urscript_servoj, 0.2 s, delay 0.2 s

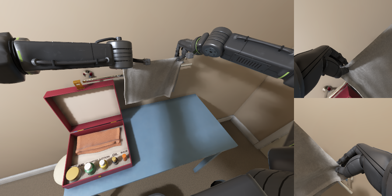R joints 110 72 -103 106 61 -41 42, 606 -319 452, 43 6 -90, 89 13 43, 0, tips 15 26 105, 22 39 105, 6 40 105, -8 36 47, -18 35 42. L joints 113 10 -106 93 48 -66 91, 605 -78 452, 42 -6 -90, -89 14 -43, 1, tips 13 -32 104, 20 -45 105, 5 -45 105, -8 -36 47, -18 -35 43. Torso joints 768. Base. Camera 131 -25 719, 67 -20 -72, -28 -96 0
servoj([1.9240, 1.2513, -1.7932, 1.8581, 1.0646, -0.7090, 0.7318]) # right
rq_move(254) # right
set_thumb([0.015, 0.026, 0.105]) # right
set_index([0.022, 0.039, 0.105]) # right
set_middle([0.006, 0.040, 0.105]) # right
set_ring([-0.008, 0.036, 0.047]) # right
set_little([-0.018, 0.035, 0.042]) # right
servoj([1.9803, 0.1671, -1.8554, 1.6221, 0.8353, -1.1522, 1.5960]) # left
rq_move(253) # left
set_thumb([0.013, -0.032, 0.104]) # left
set_index([0.020, -0.045, 0.105]) # left
set_middle([0.005, -0.045, 0.105]) # left
set_ring([-0.008, -0.036, 0.047]) # left
set_little([-0.018, -0.035, 0.043]) # left
set_torso([0.768])
set_base([0.000, 0.000, 0.0000])

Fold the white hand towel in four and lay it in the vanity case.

servoj([1.7736, 1.1889, -1.9126, 1.7315, 1.0384, -0.5415, 0.7144]) # right
rq_move(255) # right
set_thumb([0.015, 0.046, 0.098]) # right
set_index([0.017, 0.031, 0.101]) # right
set_middle([0.004, 0.031, 0.100]) # right
set_ring([-0.009, 0.035, 0.048]) # right
servoj([1.7893, 0.1012, -1.9352, 1.4937, 0.7779, -1.0421, 1.6033]) # left
rq_move(255) # left
set_thumb([0.015, -0.048, 0.098]) # left
set_index([0.018, -0.036, 0.101]) # left
set_middle([0.005, -0.037, 0.101]) # left
set_ring([-0.008, -0.035, 0.047]) # left
set_torso([0.769])
